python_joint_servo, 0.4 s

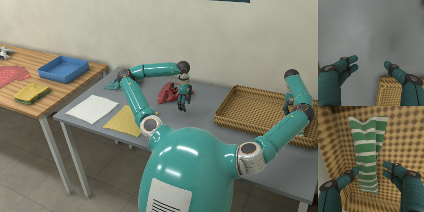R joints 125 59 -84 58 89 -99 -65, 665 -320 71, 1 -23 -97, 0 97 -23, 55, tips 0 -37 145, 12 35 147, -12 36 147. L joints 152 87 -100 118 -62 89 60, 434 230 139, 0 -1 -100, 100 1 0, 59, tips 0 39 146, 12 -38 147, -12 -37 147. Torso joints 330. Base. Camera -869 -465 1153, 69 46 -56, 50 -86 -10
right.servo_j([2.173, 1.022, -1.461, 1.005, 1.552, -1.727, -1.134])
right.gripper.move(0.055)
right.move_thumb(0.000, -0.037, 0.145)
right.move_index(0.012, 0.035, 0.147)
right.move_middle(-0.012, 0.036, 0.147)
left.servo_j([2.657, 1.514, -1.744, 2.061, -1.089, 1.561, 1.048])
left.gripper.move(0.059)
left.move_thumb(0.000, 0.039, 0.146)
left.move_index(0.012, -0.038, 0.147)
left.move_middle(-0.012, -0.037, 0.147)
torso.move(0.330)
base.move(0.000, 0.000, 0.000)

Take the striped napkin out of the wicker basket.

right.servo_j([2.215, 1.043, -1.414, 0.919, 1.668, -1.752, -1.209])
right.gripper.move(0.056)
right.move_index(0.012, 0.036, 0.147)
left.servo_j([2.659, 1.514, -1.743, 2.060, -1.088, 1.563, 1.048])
left.gripper.move(0.060)
